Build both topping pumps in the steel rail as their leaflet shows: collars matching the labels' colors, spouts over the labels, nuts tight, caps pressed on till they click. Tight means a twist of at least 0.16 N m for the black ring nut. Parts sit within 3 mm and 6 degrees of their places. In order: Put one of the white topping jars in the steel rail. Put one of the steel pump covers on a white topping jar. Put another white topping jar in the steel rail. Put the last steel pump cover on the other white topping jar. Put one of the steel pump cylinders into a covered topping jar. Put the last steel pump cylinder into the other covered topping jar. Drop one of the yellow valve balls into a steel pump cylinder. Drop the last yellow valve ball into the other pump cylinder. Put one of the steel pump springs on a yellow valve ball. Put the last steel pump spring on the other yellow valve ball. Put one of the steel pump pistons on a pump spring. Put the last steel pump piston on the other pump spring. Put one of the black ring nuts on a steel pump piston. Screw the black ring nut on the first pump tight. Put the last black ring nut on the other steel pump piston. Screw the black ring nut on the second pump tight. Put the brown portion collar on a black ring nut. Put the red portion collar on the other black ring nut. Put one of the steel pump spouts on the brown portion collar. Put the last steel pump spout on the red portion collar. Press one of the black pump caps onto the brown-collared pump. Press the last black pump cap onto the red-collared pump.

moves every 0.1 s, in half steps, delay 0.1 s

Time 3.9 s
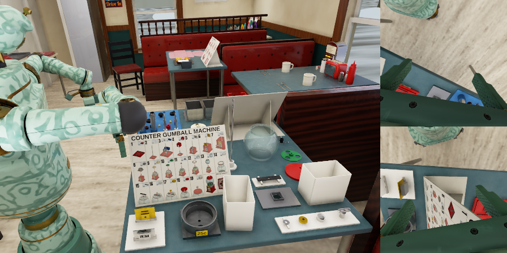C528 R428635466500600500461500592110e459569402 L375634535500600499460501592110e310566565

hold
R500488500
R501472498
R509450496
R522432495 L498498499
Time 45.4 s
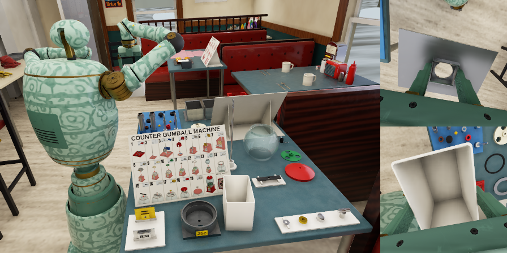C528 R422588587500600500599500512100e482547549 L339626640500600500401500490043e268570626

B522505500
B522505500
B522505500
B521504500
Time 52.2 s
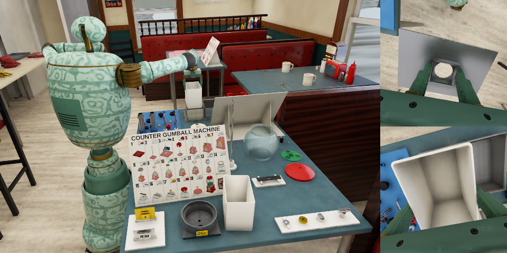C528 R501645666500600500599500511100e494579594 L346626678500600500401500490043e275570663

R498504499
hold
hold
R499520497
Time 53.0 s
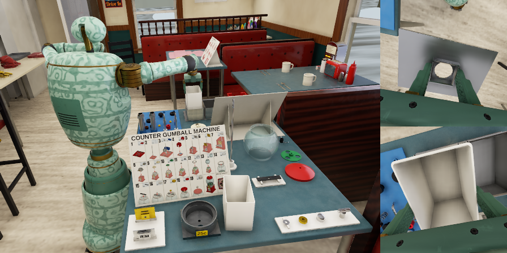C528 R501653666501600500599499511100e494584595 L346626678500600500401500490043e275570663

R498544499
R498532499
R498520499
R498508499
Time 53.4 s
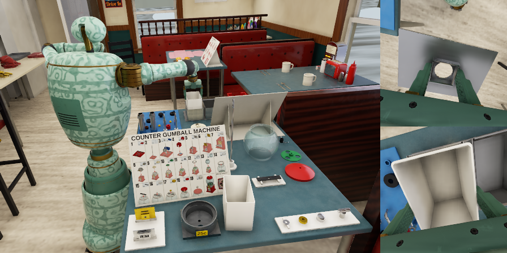C528 R501663666501600500599499511100e493589596 L346626678500600500401500490043e275570663

hold
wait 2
R498498499
R498502499
R498504499
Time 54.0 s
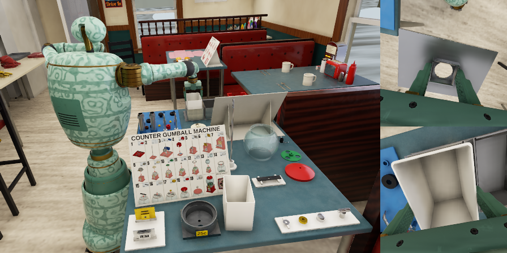C528 R501665666501600500599499511100e492590597 L346626678500600500401500490043e275570663

R498496499
hold
hold
hold
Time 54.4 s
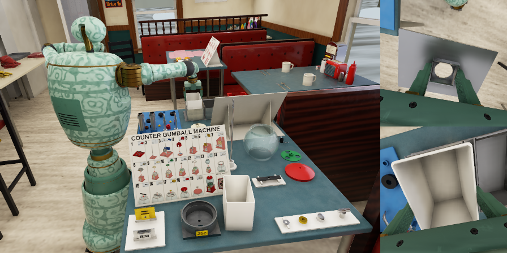C528 R501665666501600500599499511100e492590597 L346626678500600500401500490043e275570663

hold
hold
R498498499501500503510
hold
hold
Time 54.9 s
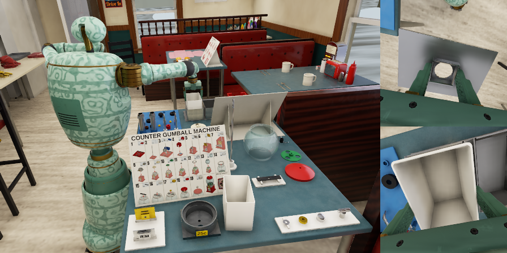C528 R501665666501600500599499511110e492590597 L346626678500600500401500490043e275570663

hold
R501496498
R501482498
R499466497
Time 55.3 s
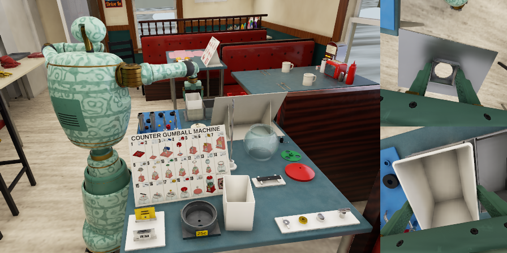C528 R501665666500600500599500511110e492590597 L346626678500600500401500490043e275570663

R500458496
R503454488
R512444465500498500500
R521432440500496500500
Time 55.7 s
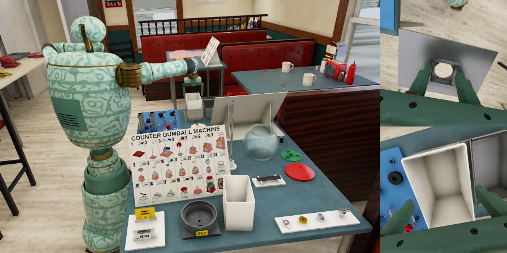C528 R501657665500600500599500511110e494586595 L346626678500600500401500490043e275570663

R528424421500494500500
R531418409500492500500
R531418404497492501500
R534420403497494501500
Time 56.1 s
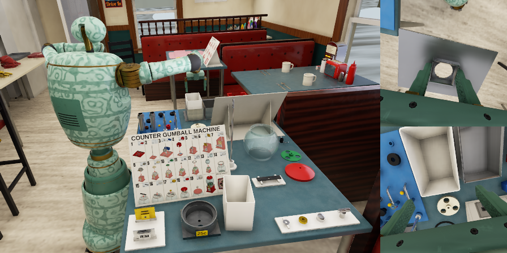C528 R505644653500600501599500514110e502577578 L346626677500600499401500490043e275570663

R533420405497494501500
R532420407497494501500
R529424412498494499500
R527434423498494499500
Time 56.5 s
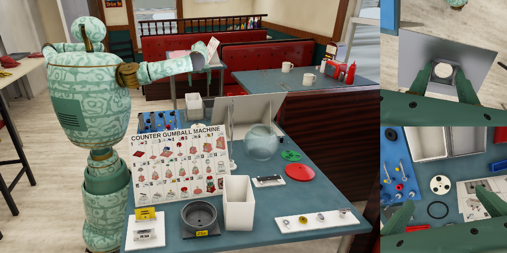C528 R512627633500600501598500519110e506571559 L346626678500600499401500490043e275570663

R521450440
R514468462497498501500
R507484481
hold
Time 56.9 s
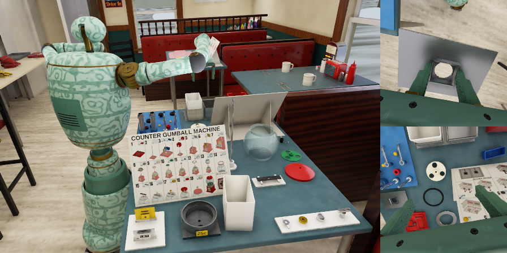C528 R517615619500600501597500522110e506570548 L346626677500600500401500490043e275570663

hold
hold
B497498495
B491492481
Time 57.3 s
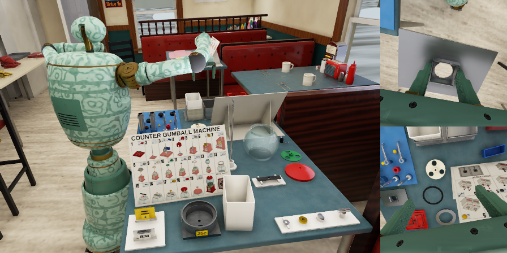C528 R517614618500600500597500522110e506570548 L346626677500600500401500490043e275570663

B483485463
R504500490502500501500 B475479448
B470475439
B469475436
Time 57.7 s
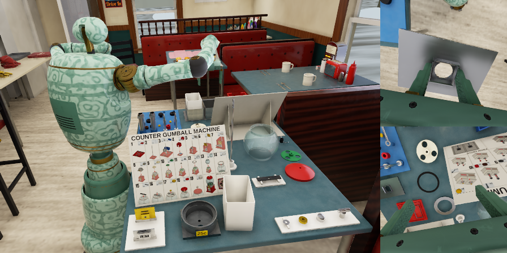C528 R527614590500600500599500511110e506570526 L363626669500600499400500501043e287570663

B471477440
B477481452
B486487470
hold
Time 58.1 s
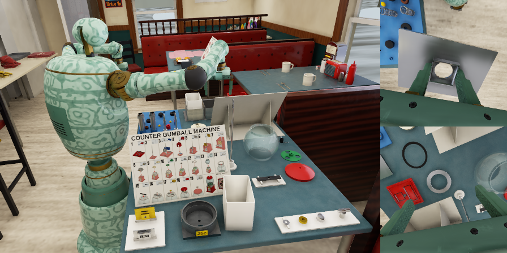C528 R533614553500600501600500497110e503570489 L382626655500600500401500516043e310570660

hold
hold
hold
hold
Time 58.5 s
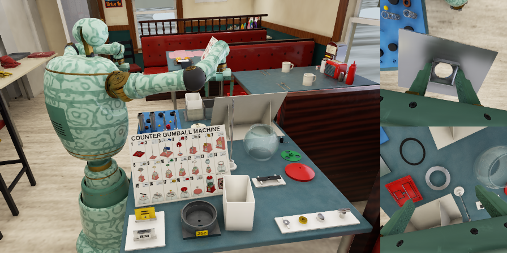C528 R533614549500600500600500494110e502570484 L385626654500600499402500518043e313570659

hold
hold
hold
hold
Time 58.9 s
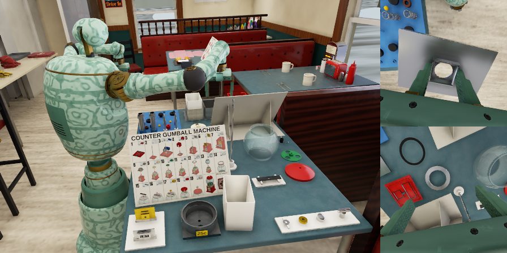C528 R533614548500600500600500494110e502570484 L385626653500600500402500518043e313570659

R503484492
R506472483
R513476461
R521492436
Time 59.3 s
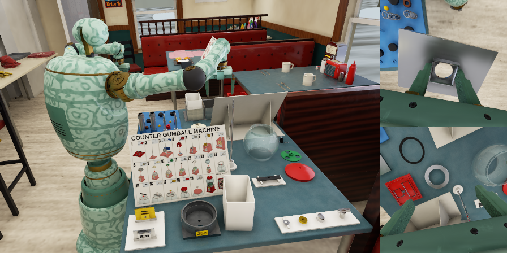C528 R534611546500600500600500495110e502570483 L385626653500600500402500518043e313570659

R531506409
R537514391
R538516382
R534516377
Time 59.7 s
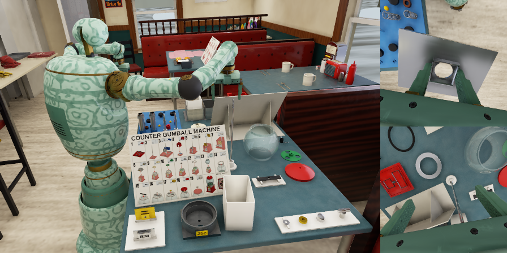C528 R541612527500600501600500494110e498575473 L385626653500600500402500518043e313570659

R531516375
R525518377
R518518377e468536457
R513518374
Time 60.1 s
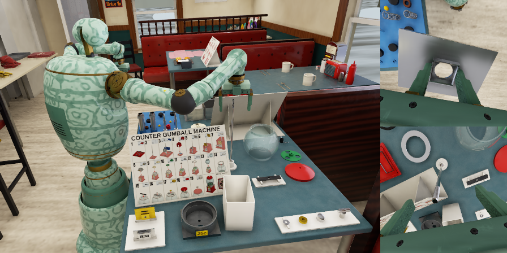C528 R546615505500600501600500495110e492585463 L385626653500600500402500518043e313570659

R508518370498500499500
R502520372
R495520372
R489518378
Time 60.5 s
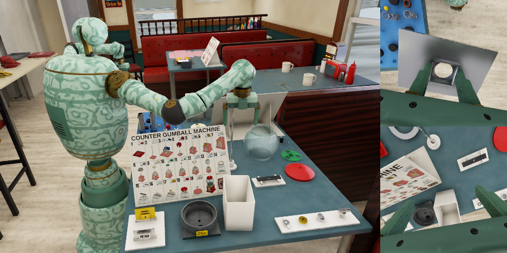C528 R547620475500600501600500494110e485590454 L385626653500600499402500518043e313570659

R487514393
R486510413
R489508434
R490506449e466430472 Le499500502
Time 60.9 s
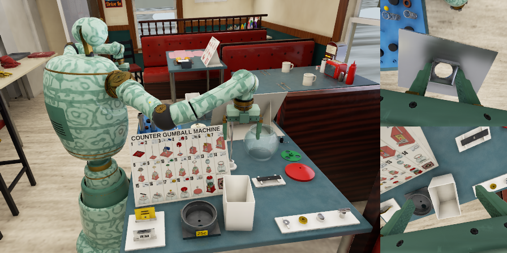C528 R544623454500600501600500494110e478592448 L385626653500600500402500518043e313570659

R488510448
R485516437
R484538427
R483568421
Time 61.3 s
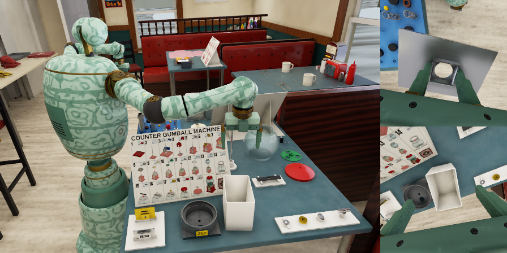C528 R541625443500600500600500494110e471583443 L385626653500600500402500518043e313570659

R488586436e484538492
R490588459e488548497
R496572481
R499548494
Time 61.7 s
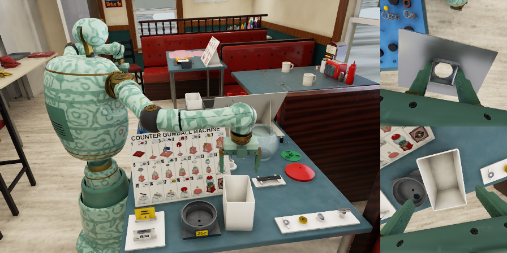C528 R539643431500600500600500494110e468590442 L385626653500600500402500518043e313571659

R499526497
hold
hold
hold
R500522500
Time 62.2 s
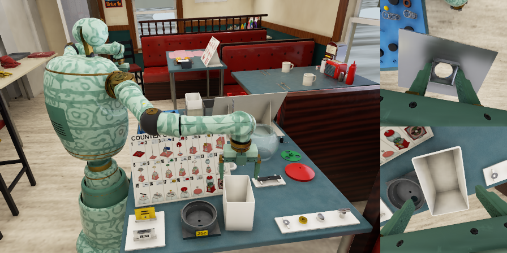C528 R539648431500600500600500495110e468593442 L385626653500600500402500518043e313570659

R500548500
R501564498501502498500
R501566498e502538508
R499558497
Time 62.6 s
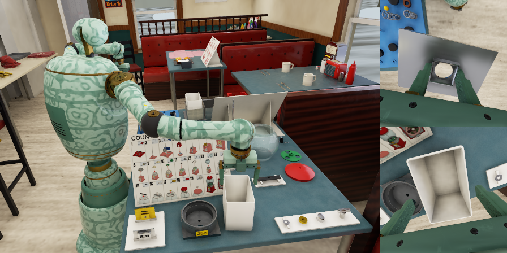C528 R539656431500600500600500494110e468596442 L385626653500600500402500518043e313570659

R500542500
R500522500
hold
hold
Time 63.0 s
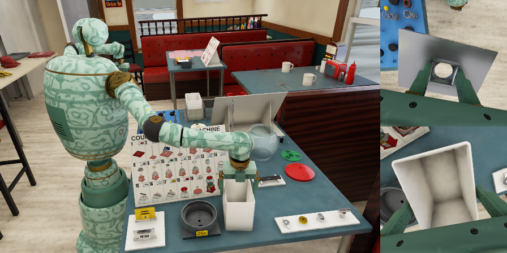C528 R539666430500600500600500494110e469601444 L385626653500600500402500518043e313570659

R498498499500500500460
R498500499500500500460
R500500500500500500460
R500500500500500500490
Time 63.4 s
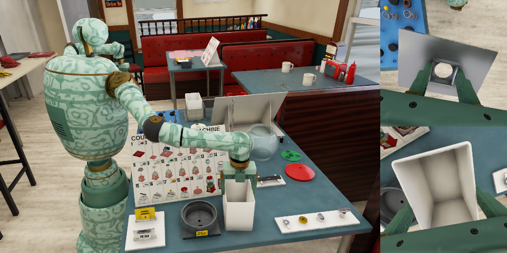C528 R539666430500600500600500494100e469601444 L385626653500600500402500518043e313570659

R500500500500500500490
R500500500500500500490
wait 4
R500478500
R498454499
R498438499
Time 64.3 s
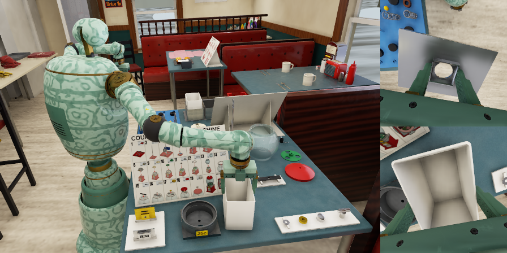C528 R539663430500600500600500494100e469601444 L385626653500600500402500518043e313570659

R497432501
R499438502e499478494
R500448500
R498446499
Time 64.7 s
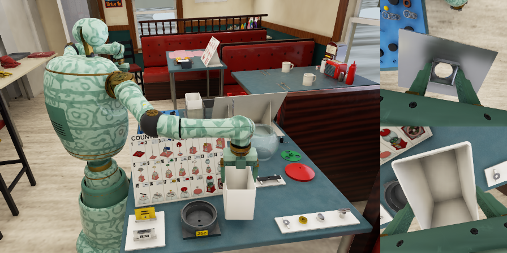C528 R539650431500600500600500494100e468595442 L385626653500600500402500518043e313570659

R497432501
R495408504
R493388507e499452497
R489376514500498500500e498448499
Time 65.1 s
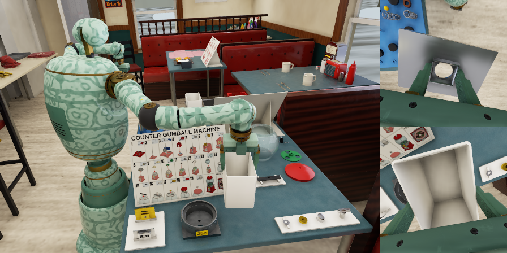C528 R538634431500600500600500493100e467588441 L385626653500600500402500518043e313570659

R484376518e496436500
R479378527e490426501
R473380535500498500500e482420503
R464386546500488500500e475420503
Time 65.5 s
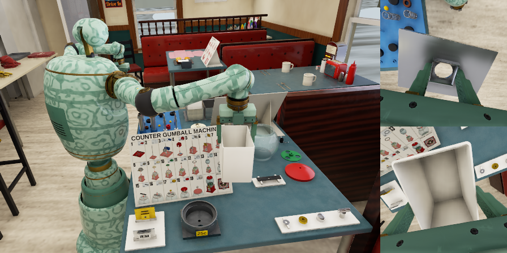C528 R536612435500600500600500494100e466575441 L385626653500600500402500518043e313570659

R457394558500476500500
R445410574500464500500
R439430582502456501500
R439454582502458501500
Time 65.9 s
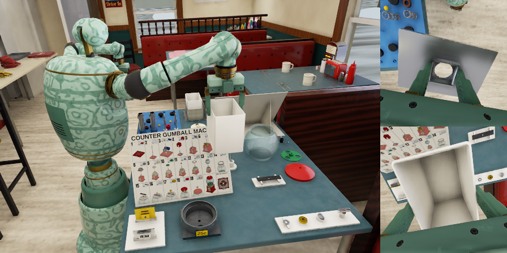C528 R526588450500600499599500514100e460560441 L385626653500600500402500518043e313570659

R447472573502466501500
R458486556502476501500
R466494543502482501500
R470500545503482499500
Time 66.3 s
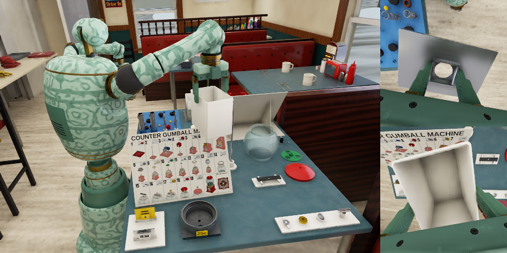C528 R517583463500600499594500535100e454555441 L385626653500600500402500518043e313570659

R471502555501478498500
R470502575500474500500
R470504590500472500500
R476504580502474501500
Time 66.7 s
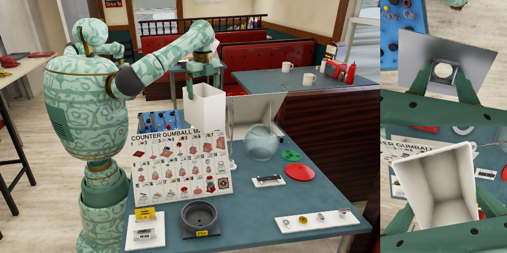C528 R511584477501600499586500551100e454557440 L385626653500600500402500518043e313570659

R485504562502480501500
R491504549502484501500e526498511
R492506551500484500500
R492510570500480500500
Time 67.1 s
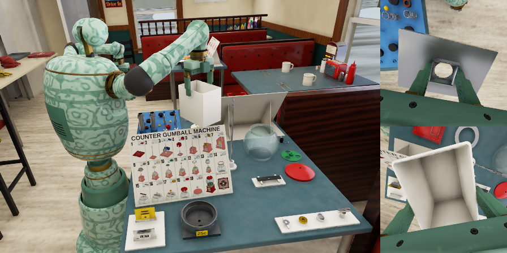C528 R508585489500600500579500562100e460558442 L385626653500600500402500518043e313570659

R492518592500474500500
R496532608500464500500
R501540612502460501500e596542558
R503540594502466501500e586548556
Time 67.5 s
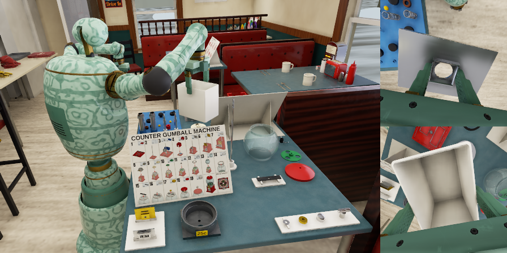C528 R507591510501600499562500578100e473560449 L385626653500600500402500518043e313570659

R505534571502474501500e565540550
R503528559503478499500e549532542
R505528557503480499500e540518541
R507528556500480500500e525488535
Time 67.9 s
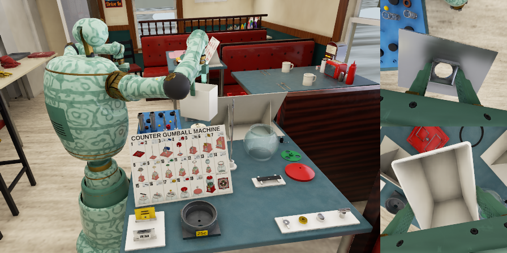C528 R508598525500600500546500589100e488569459 L385626653500600500402500518043e313570659

R507528556500480500500e513460532
R506528558500480500500e508446536
R506528563503478499500e509442546
R509536576501474498500e516444562
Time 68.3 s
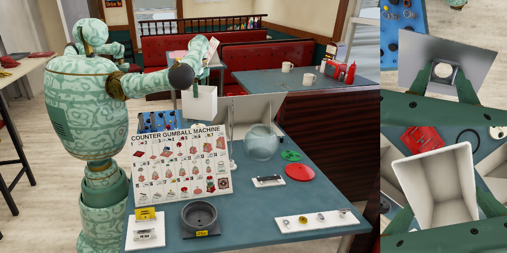C528 R509605538500600499532501595100e492562467 L385626653500600500402500518043e313570659

R509538576501474498500
R505534560500480500500
R504520535502488501500
R502506513
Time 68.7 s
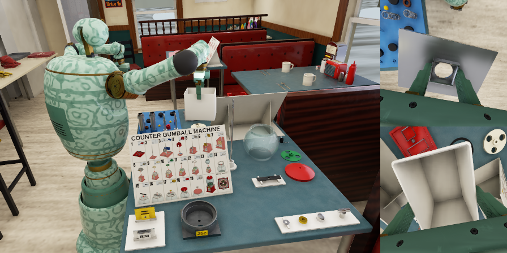C528 R510612551500600499517501598100e495553480 L385626654500600500402500518043e313570659

hold
hold
hold
hold
B501504498
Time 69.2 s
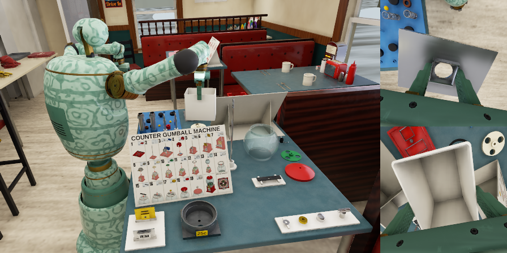C528 R511614552500600500515500599100e496553481 L385626653500600500402500518043e313570659

B502509494
B503515491
B504521488
B505527484
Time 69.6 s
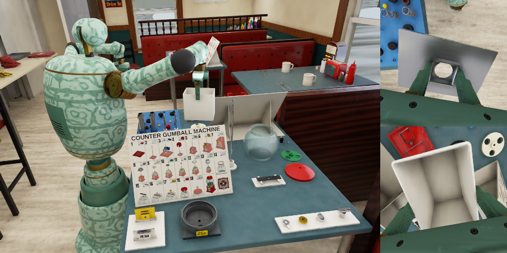C528 R509614553500600500517500599100e493553482 L385626656500600500402500519043e312570663

B506532481
B508537478
B509542476
B510547473
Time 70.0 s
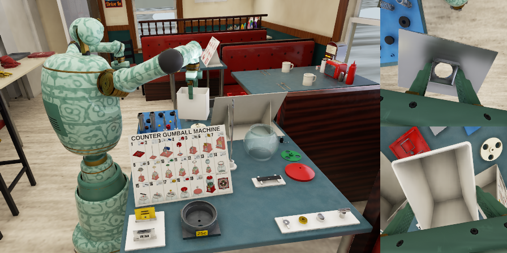C528 R500614556500600500523500597100e482553486 L383626667500600500403500525043e311570676

B511551470
B512554468
B513559466
B514563463
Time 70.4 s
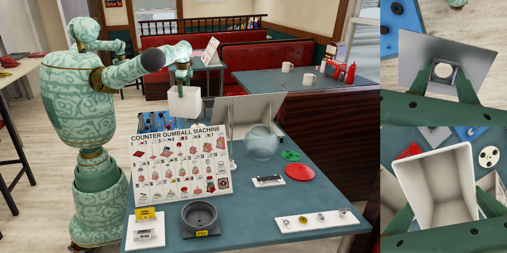C528 R488614562500600500531500595100e464553494 L381626682500600500406500534043e310570697

B515565462
B516568460
B516570458
B516571458
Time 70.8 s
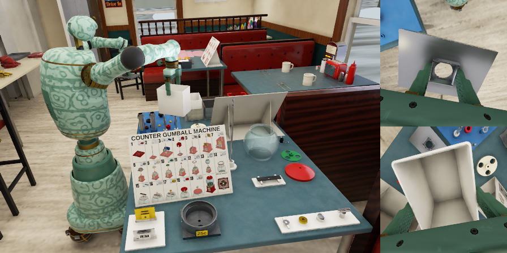C528 R474614572500600500542500591100e442553506 L381626703500600500410500544043e312570725

B517574457
B517574457
B517575456
B518575456
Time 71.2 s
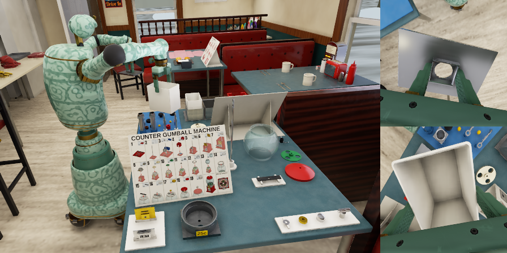C528 R461614582500600500552500586100e420553522 L383626723500600500416500554043e318570756

B518575456
B517573457
B516572458
B516570459
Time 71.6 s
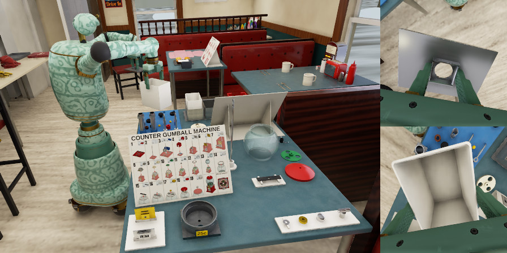C528 R446614598500600500563500577100e399553542 L389626749500600500424500565043e328571786

B516568460
B515566461
B514562464
B513560465
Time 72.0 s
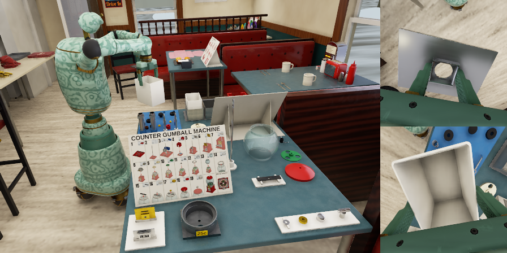C528 R435614612500600500572500570100e382553562 L396626768500600500432500574043e340570813

B512556467
B511552470
B511548472
B509543475
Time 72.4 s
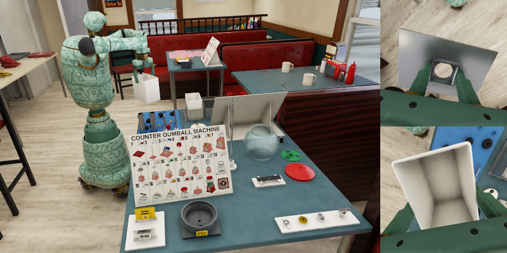C528 R428614624500600500578500563100e370553580 L403626783500600500439500579043e352570834

B508538478
B507532481
B506527484
B504522487
